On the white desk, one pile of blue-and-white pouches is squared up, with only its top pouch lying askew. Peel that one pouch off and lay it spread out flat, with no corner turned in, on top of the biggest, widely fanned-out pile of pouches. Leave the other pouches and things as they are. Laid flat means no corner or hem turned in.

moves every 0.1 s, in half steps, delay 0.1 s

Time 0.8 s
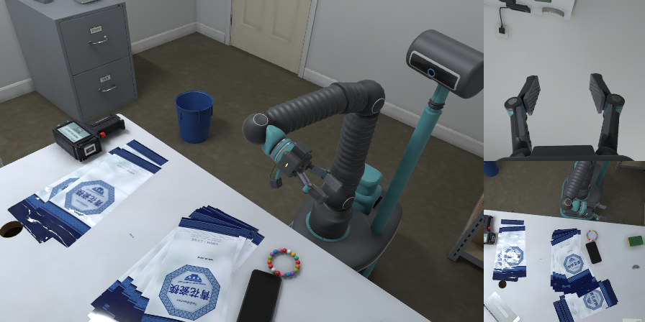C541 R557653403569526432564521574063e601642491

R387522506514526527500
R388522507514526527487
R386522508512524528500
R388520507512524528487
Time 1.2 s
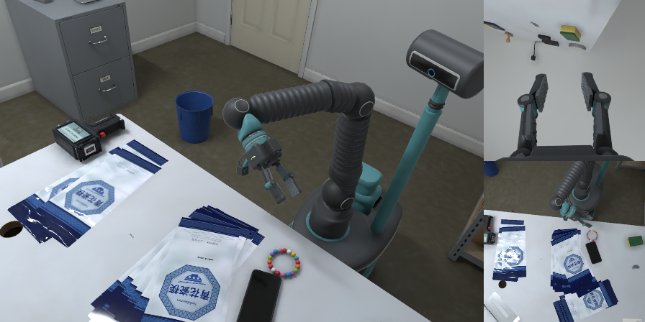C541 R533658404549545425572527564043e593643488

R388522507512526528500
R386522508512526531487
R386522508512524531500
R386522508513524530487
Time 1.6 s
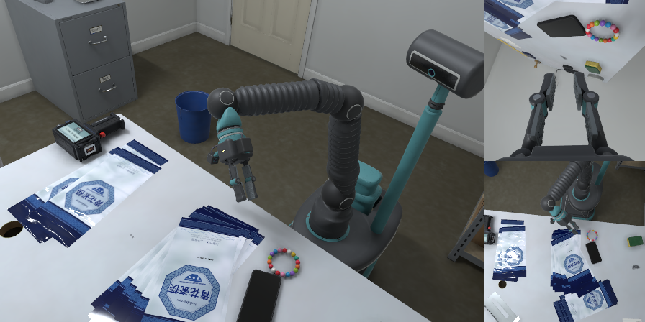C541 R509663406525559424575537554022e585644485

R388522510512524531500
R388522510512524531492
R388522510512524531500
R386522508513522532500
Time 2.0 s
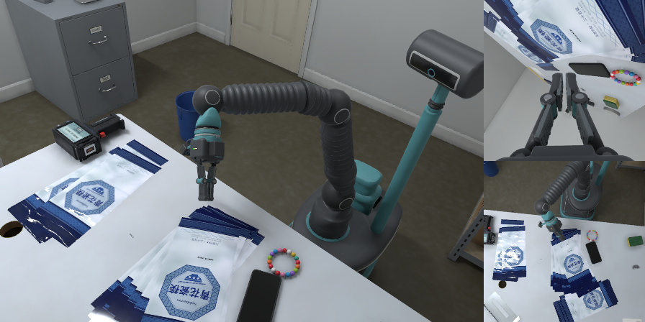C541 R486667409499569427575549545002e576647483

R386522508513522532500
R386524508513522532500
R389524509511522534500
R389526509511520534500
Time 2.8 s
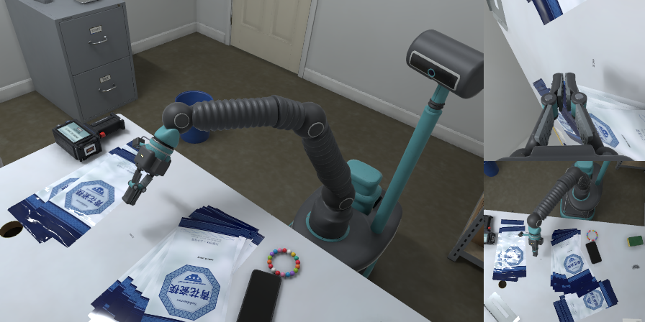C541 R438678413450569448559571538002e558655477

R395536503506508515500
R401538501505508514500
R416538498504506512500
R431536495
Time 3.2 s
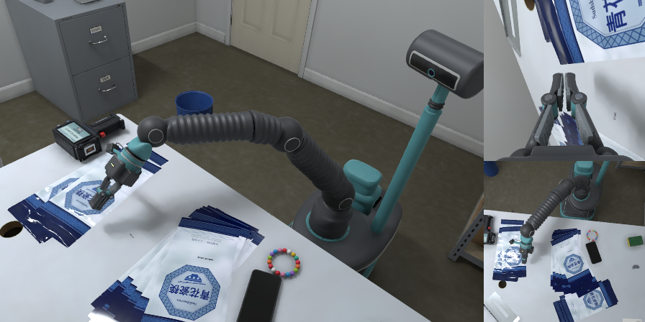C541 R415686414439565454553576538002e540669471

R448532492
R465528492
R484516494
R493508497
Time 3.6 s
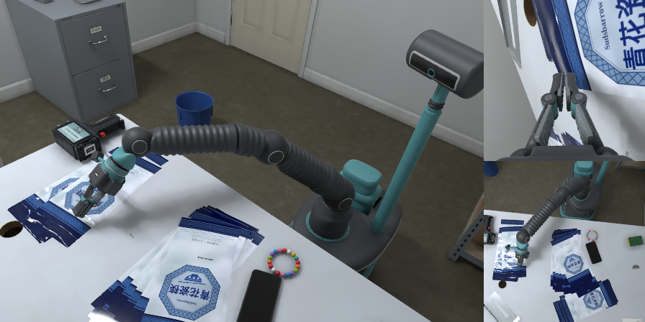C541 R407692413439565455552576538002e532676469

hold
hold
hold
R502500496
R504504495
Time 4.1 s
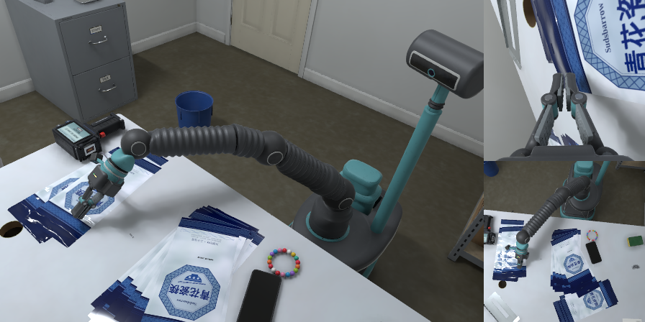C541 R407692413439564454552576538002e532677469

R507508495
R508508494
R507506493
R507506493
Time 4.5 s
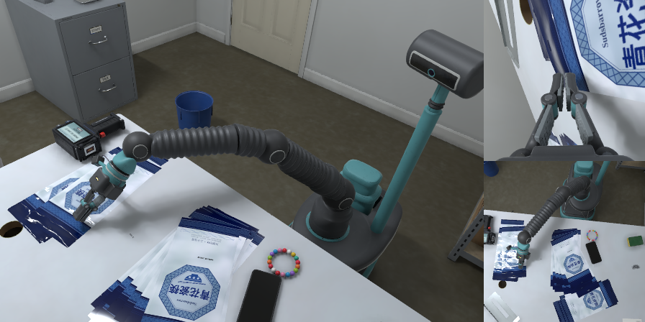C541 R408694412439564454552577538002e533675469

R507508495
R507508495
R507506495
R507506493
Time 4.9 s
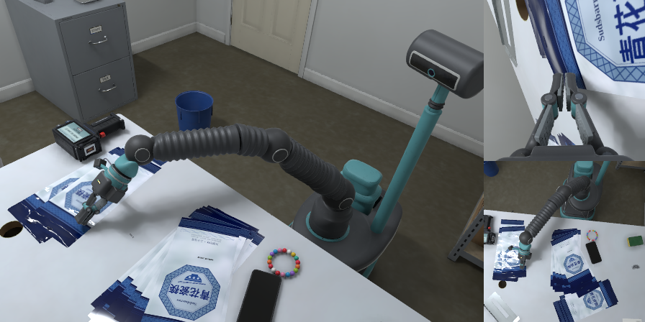C541 R409695411439564454552577538002e535674469

R505508494
R507508495
R505508497
R503508498
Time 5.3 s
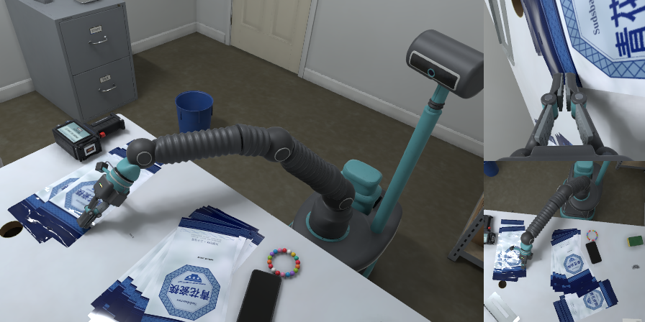C541 R411697409438564454552577538002e536673469

R499514498
R500510500
R500512500
R500514500
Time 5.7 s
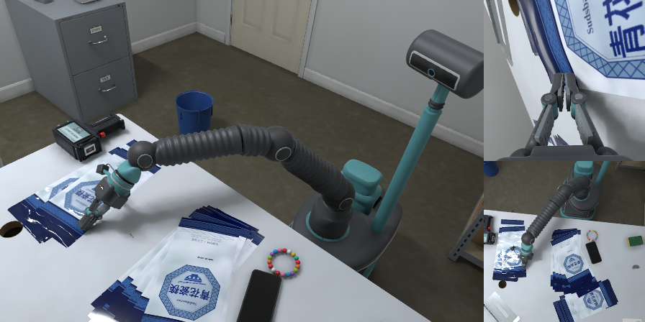C541 R411699409438564454552577538001e537672469

R500500500500500500500
hold
hold
hold
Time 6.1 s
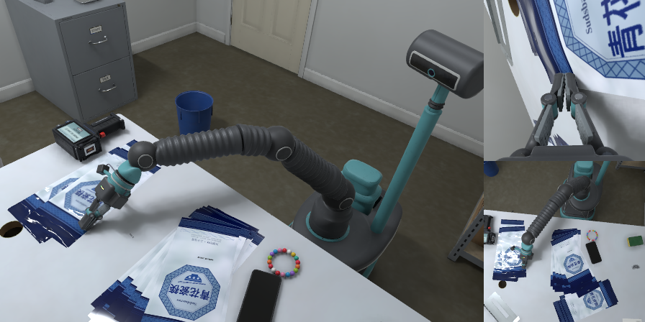C541 R411699409438564454552577538001e537672469

hold
hold
R508502509
R519504516
R531504527
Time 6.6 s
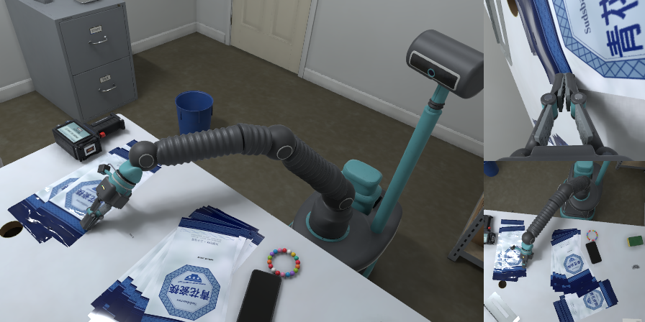C541 R412699410438564454552577538001e538671469

R542502536
R555502547
R561502553
R565502555
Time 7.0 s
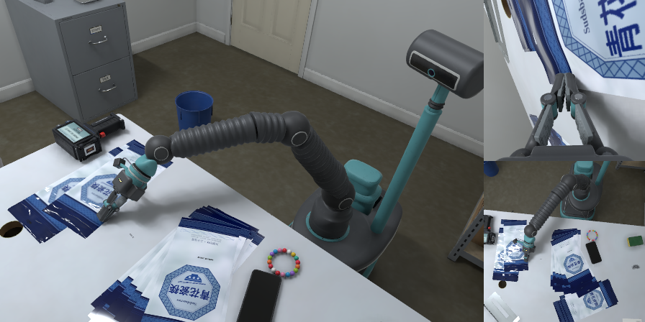C541 R422699419438564454551577538001e548662474

R564502553
R557502550
R550500543
R538500534
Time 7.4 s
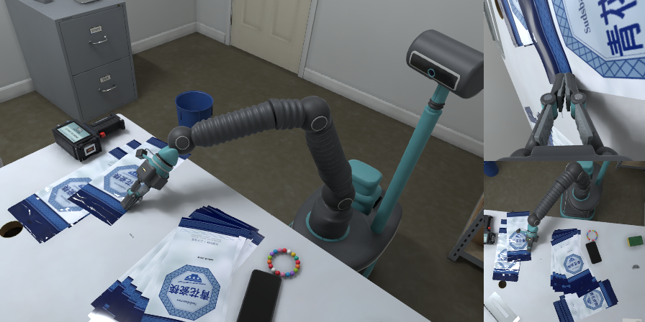C541 R434699429438563454551577537001e562652481

R529498524502500499505
R517486517
R508472519498498501507
R508462536495496503500
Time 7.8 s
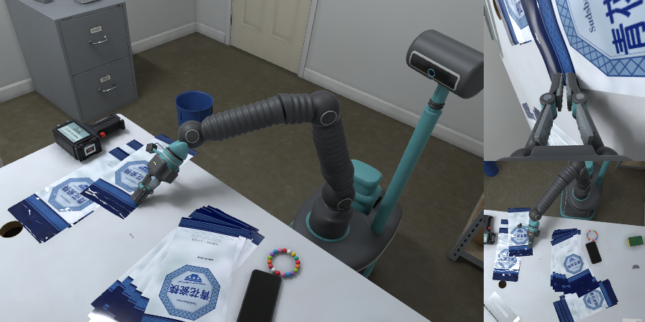C541 R440698434438564454551577538007e568649484

R513462557492492506509
R522466580490488510500
R526472597486486512509
R527480605485486513500
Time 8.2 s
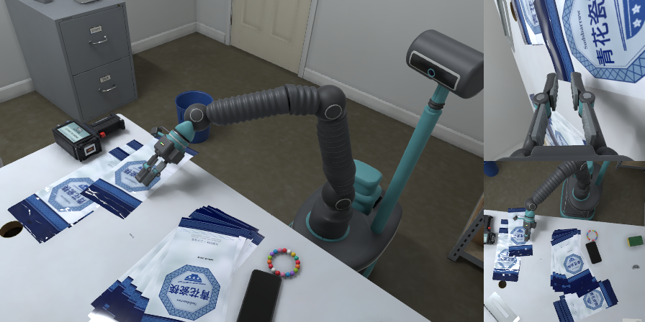C541 R444689451438556445543583535025e576646491

R528488607485484513508
R530492606486484515500
R530496606486484515507
R532498605485484513500
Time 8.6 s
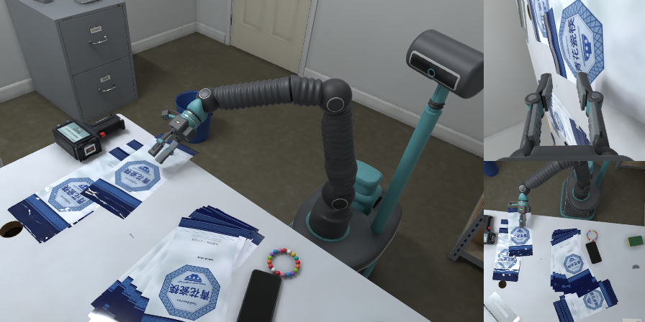C541 R450687470439544434532590530035e579645496

R533500606485484513506
R534502605486484512500
R536506604486484512503
R539514602486484512500
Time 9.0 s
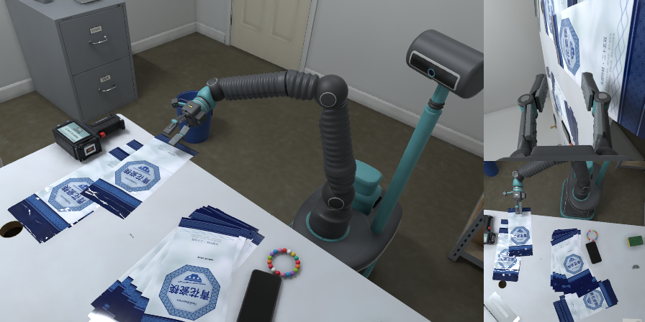C541 R457687493444530423520595523048e578646503

R539528595486486512500
R528546568490488510500
R515562536493492505500
R504560509
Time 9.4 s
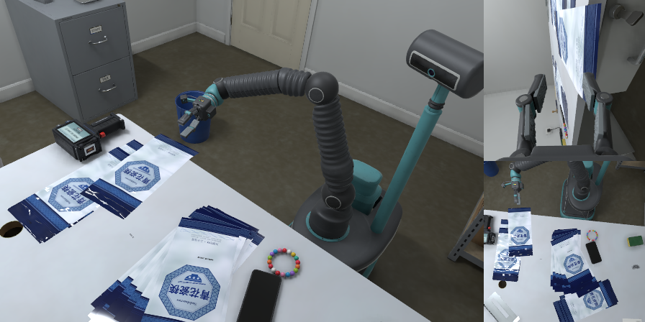C541 R464694510449519416510598516049e573649512

R498544497500498500500
R497526495500498500500
hold
hold
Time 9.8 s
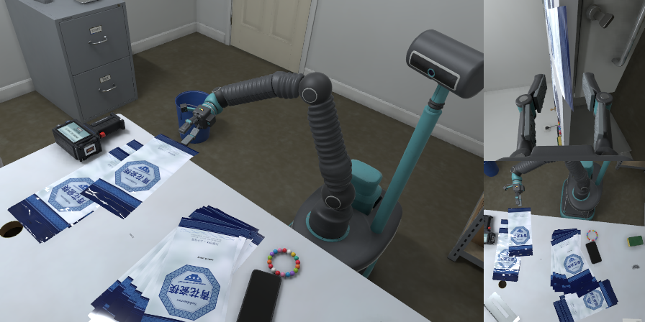C541 R464702510450517415509598515049e569651515

hold
R490500490
R481500479500498500500
R476500476
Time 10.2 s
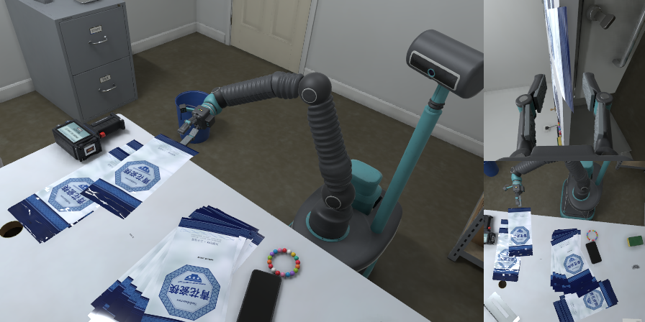C541 R462702509450518415509598515049e568651515

R476498476500498500500
R480494478
R485492481
R493494490
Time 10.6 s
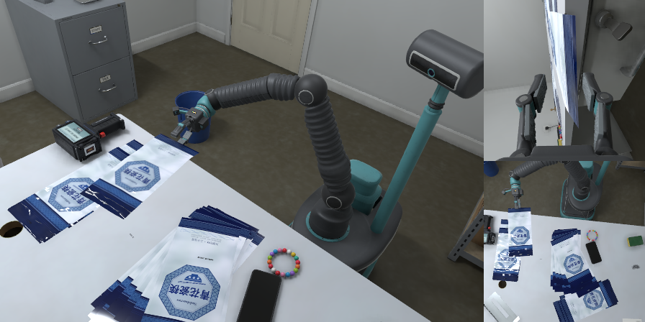C541 R458701504451518414509598515049e565652514

hold
hold
R500500500500498500460
R500498500500498500460
R500500500500500500460
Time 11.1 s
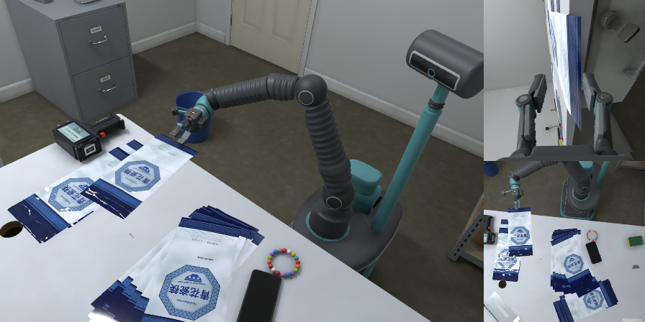C541 R457701503452518414509598515049e565652514

hold
R500500500500500500464
hold
hold
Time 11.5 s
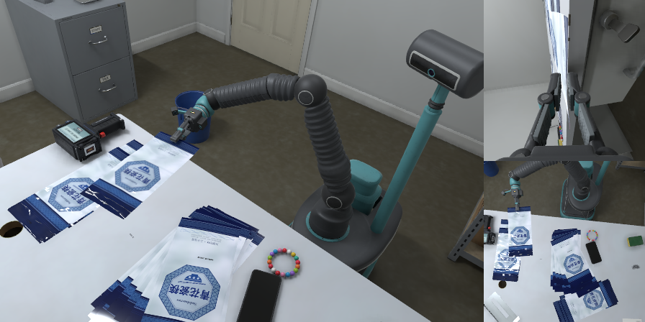C541 R457701503452518414509598515007e565652514

hold
hold
hold
R500490500502500499500
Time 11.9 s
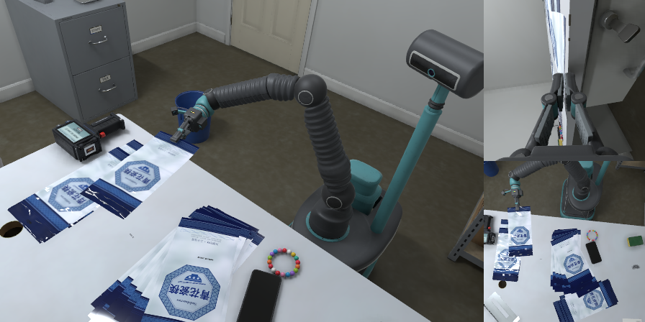C541 R457701503452518414509598515001e565652514

R500472500503500498500
R500450500506500498500
R500434497508500497500
R500418497509500496500
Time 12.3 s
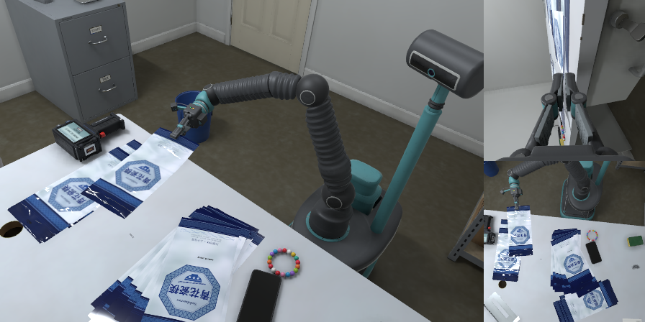C541 R457695503452520415510598518001e567651513

R500406497510500493500
R501398494510500493500
R503396493509502496500
R506396491508502497500
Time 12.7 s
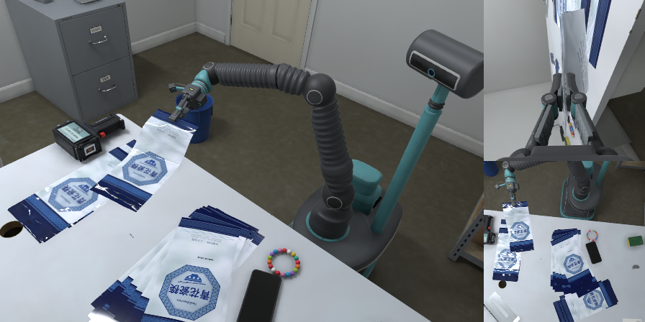C541 R457676503453528416514596525001e571649510

R506396488505500497500
R506398488505500497500
R508398487
R511396485
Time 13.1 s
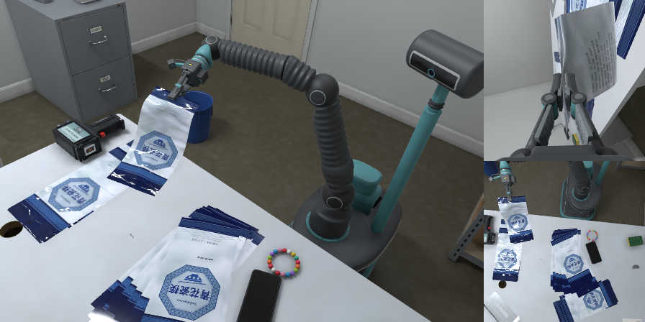C541 R458654500454534418517594530001e572649509

R515398483500500500500
R519398482498500501500
R520400479497500502500
R521406478493498505500
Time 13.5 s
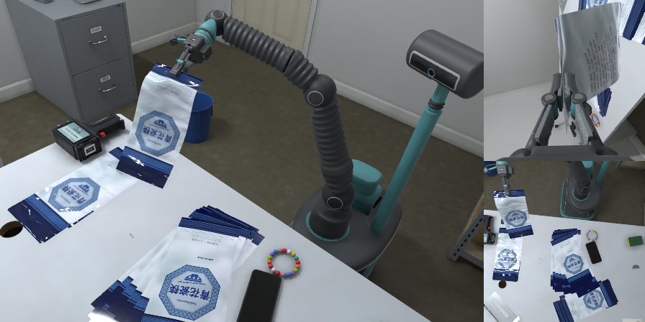C541 R461632497453535419517594531001e570649509

R521416478493498505500
R521432481492500503500
R517444483492500503500
R512462489493500505500
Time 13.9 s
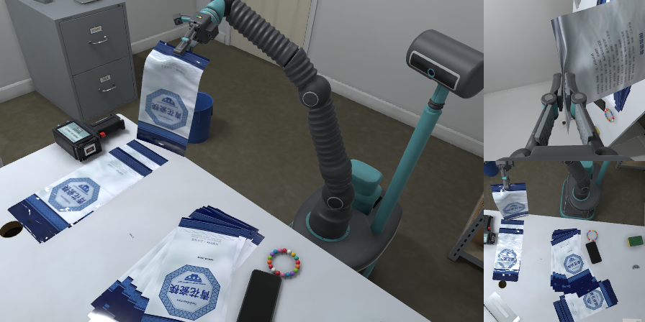C541 R466615493453531417515595527001e567651510

hold
R502496499
hold
hold
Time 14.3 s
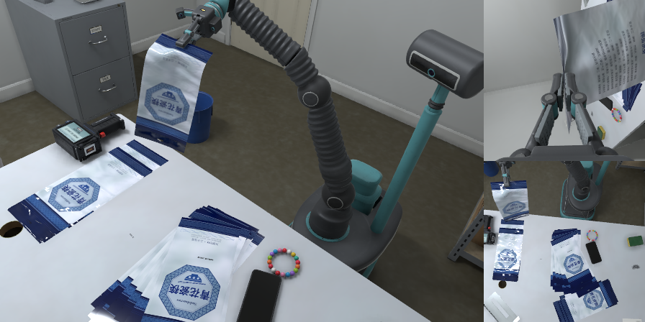C541 R467610491452528417514596524001e567651510

hold
hold
hold
hold
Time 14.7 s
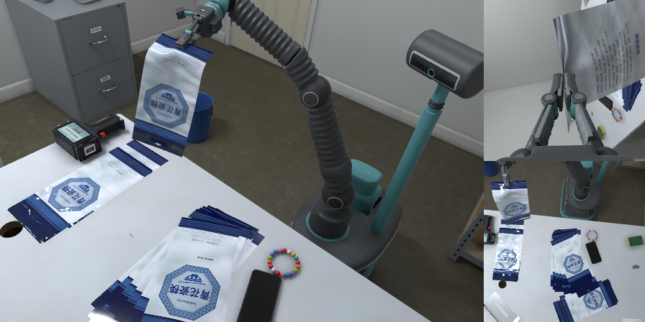C541 R467610491452528417514596524001e567651510

hold
hold
hold
hold
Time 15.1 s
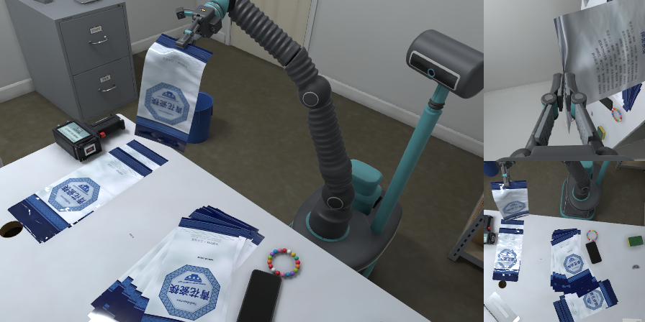C541 R467610491452528417514596524001e567651510

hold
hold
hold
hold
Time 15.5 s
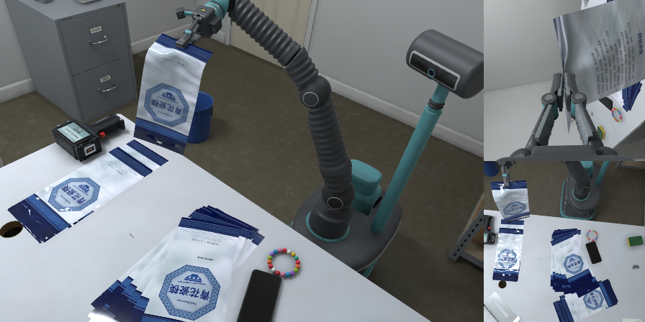C541 R467610491452528417514596524001e567651510

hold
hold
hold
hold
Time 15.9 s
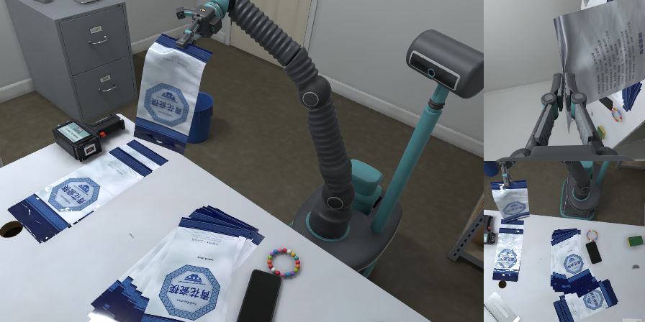C541 R467610491452528417514596524001e567651510

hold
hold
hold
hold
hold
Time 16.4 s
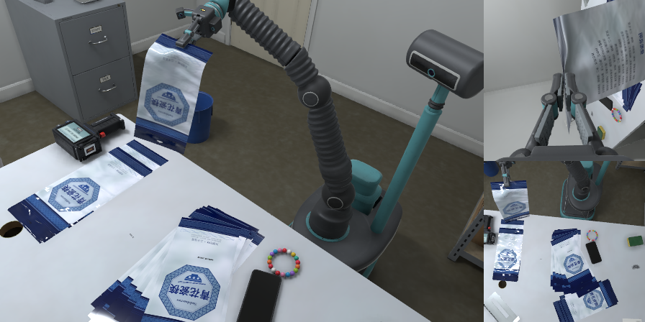C541 R467610491452528417514596524001e567651510

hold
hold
R502500479500498500500
R506500457
R510500434500496500500
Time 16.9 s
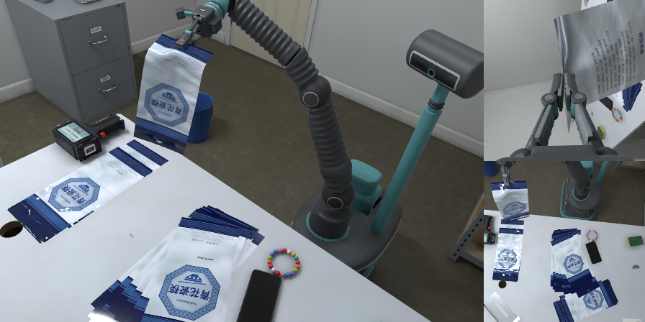C541 R467610490453528416513596524001e567650509

R511500422500496500500
R511500404499494498500
R512498394498494501500
R510500388498494501500
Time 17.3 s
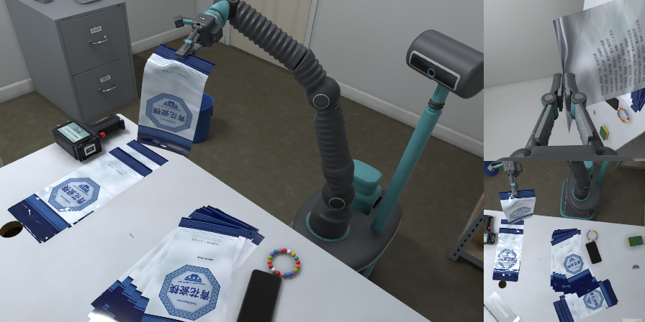C541 R470610473456527415513596524001e573648502

R512500387498494501500
R510500388498494501500
R508498389498494501500
R507498388498494501500
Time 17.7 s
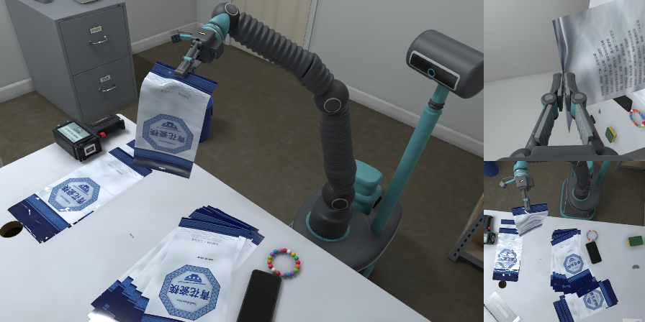C541 R472610450459526412511597524001e577646495

R504500387498494501500
R504500387497494500500
R502500387497494500500
R500500388498492501500
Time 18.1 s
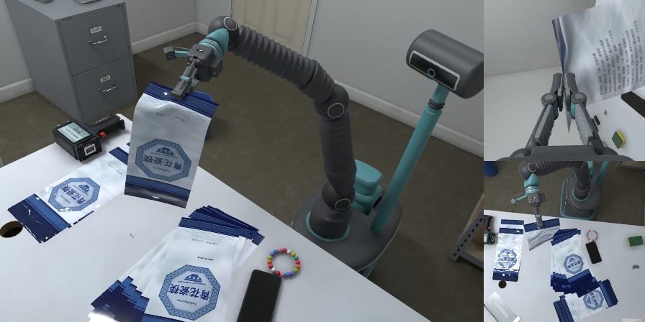C541 R473610426463525411510597523001e575646489

R497500387498492501500
R499498386498494501500
R502500387498496501500
R509500391498494501500
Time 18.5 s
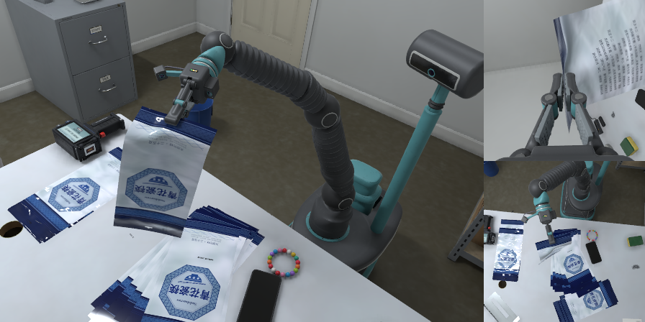C541 R473610402467525409508597523001e567650481

R522502395497494500500
R543510407500496500500
R559524430502496499500
R555550484508498497500
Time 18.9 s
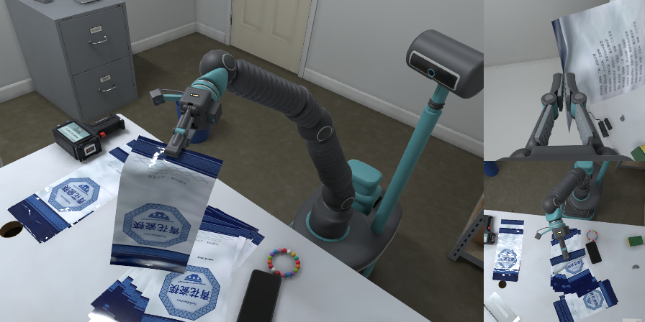C541 R477611380471524407508597523001e563654471

R538578534515500497500
R529588565518500495500
R523590572520500493500
R523586574518500495500
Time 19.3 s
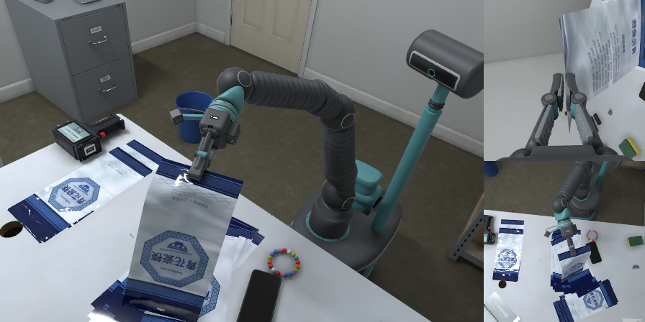C541 R486625383472531409509595530001e579646479

R524582576517500496500
R523578579514498495500
R524576581512498496500
R524574581509500496500
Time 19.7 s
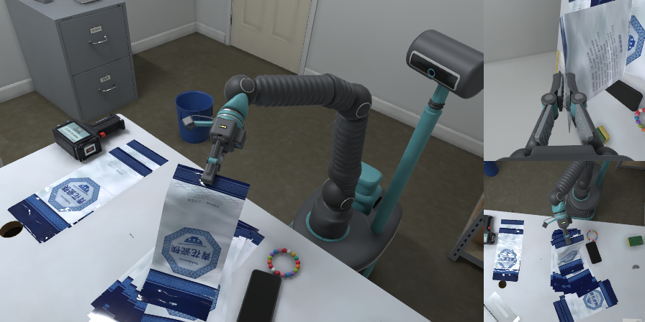C541 R491643399473541413512591540001e592643488

R526572582508500497500
R525570585506500498500
R525570585
R526570582
